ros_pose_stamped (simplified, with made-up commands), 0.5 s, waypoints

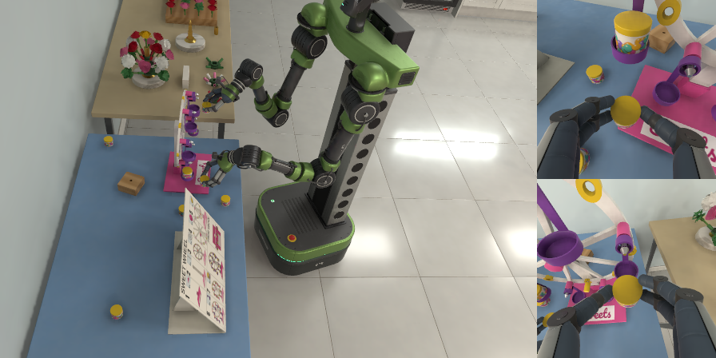R 552 -148 283, 70 -28 -66, -35 -93 3, 31, tips 0 -24 145, 12 24 146, -12 24 146. L 626 81 89, 73 1 -69, -3 -100 -5, 31, tips 0 24 145, 12 -24 146, -12 -24 146. Base. Camera 1037 1303 1495, -34 -59 -73, -92 38 13
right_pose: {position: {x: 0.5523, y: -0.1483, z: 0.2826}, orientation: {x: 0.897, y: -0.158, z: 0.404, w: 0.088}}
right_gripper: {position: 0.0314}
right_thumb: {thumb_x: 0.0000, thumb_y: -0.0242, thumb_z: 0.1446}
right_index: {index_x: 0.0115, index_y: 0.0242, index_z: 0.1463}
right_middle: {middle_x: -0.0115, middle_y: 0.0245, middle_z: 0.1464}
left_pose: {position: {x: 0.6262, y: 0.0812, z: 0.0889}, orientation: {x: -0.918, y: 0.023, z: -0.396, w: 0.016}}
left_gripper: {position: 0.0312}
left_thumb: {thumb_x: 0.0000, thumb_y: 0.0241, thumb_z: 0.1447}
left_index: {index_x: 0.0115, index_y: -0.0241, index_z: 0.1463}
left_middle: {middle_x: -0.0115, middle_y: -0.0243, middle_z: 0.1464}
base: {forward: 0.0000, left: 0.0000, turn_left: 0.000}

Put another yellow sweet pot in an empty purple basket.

right_pose: {position: {x: 0.5522, y: -0.1483, z: 0.2824}, orientation: {x: 0.897, y: -0.157, z: 0.404, w: 0.088}}
right_gripper: {position: 0.0167}
right_thumb: {thumb_x: 0.0000, thumb_y: -0.0140, thumb_z: 0.1416}
right_index: {index_x: 0.0115, index_y: 0.0153, index_z: 0.1441}
right_middle: {middle_x: -0.0115, middle_y: 0.0146, middle_z: 0.1435}
left_pose: {position: {x: 0.6257, y: 0.0213, z: 0.0946}, orientation: {x: -0.904, y: 0.143, z: -0.401, w: -0.049}}
left_gripper: {position: 0.0159}
left_thumb: {thumb_x: 0.0000, thumb_y: 0.0135, thumb_z: 0.1417}
left_index: {index_x: 0.0115, index_y: -0.0146, index_z: 0.1436}
left_middle: {middle_x: -0.0115, middle_y: -0.0138, middle_z: 0.1434}
